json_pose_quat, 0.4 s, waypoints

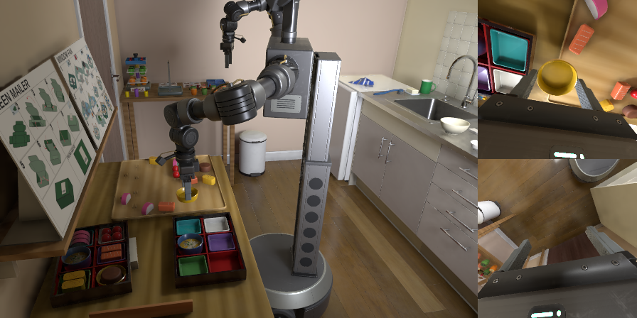R 364 -482 348, 0 0 -100, 0 100 0, 110. L 373 495 99, 0 0 -100, 35 -94 0, 76. Base. Camera 79 1567 753, 9 -90 -43, -99 -11 2
{"right": {"position": [0.364, -0.482, 0.348], "rotation": [0.000, 0.000, -1.000, 0.000], "gripper": 0.110}, "left": {"position": [0.373, 0.495, 0.099], "rotation": [0.002, 0.984, 0.179, 0.001], "gripper": 0.076}, "base": [0.000, 0.000, 0.000]}

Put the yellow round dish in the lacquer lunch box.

{"right": {"position": [0.365, -0.483, 0.348]}, "left": {"position": [0.288, 0.622, 0.100], "rotation": [0.001, 0.931, 0.365, -0.001], "gripper": 0.073}}
